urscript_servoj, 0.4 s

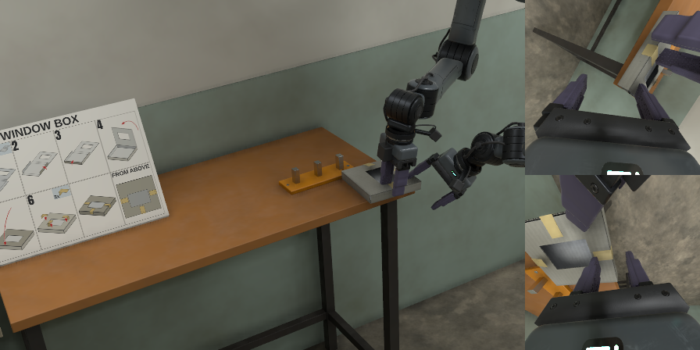R joints 7 7 -31 94 9 -95 29, 444 -124 836, 9 -12 -99, 14 98 -10, 46. L joints 28 23 -88 90 -2 -25 -51, 352 -112 798, 35 -67 -66, 31 -58 75, 87. Torso joints 523. Base. Camera 1454 1162 1709, -41 -79 -45, -86 50 -9
servoj([0.1179, 0.1208, -0.5374, 1.6374, 0.1602, -1.6570, 0.5060]) # right
rq_move(129) # right
servoj([0.4846, 0.3962, -1.5375, 1.5712, -0.0292, -0.4434, -0.8983]) # left
rq_move(20) # left
set_torso([0.523])
set_base([0.000, 0.000, 0.0000])

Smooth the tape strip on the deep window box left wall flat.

servoj([0.1155, 0.1215, -0.5368, 1.6356, 0.1603, -1.6534, 0.5055]) # right
servoj([0.4859, 0.3928, -1.5380, 1.5648, -0.0441, -0.4543, -0.8920]) # left
rq_move(22) # left
set_base([0.000, 0.000, -0.0003])
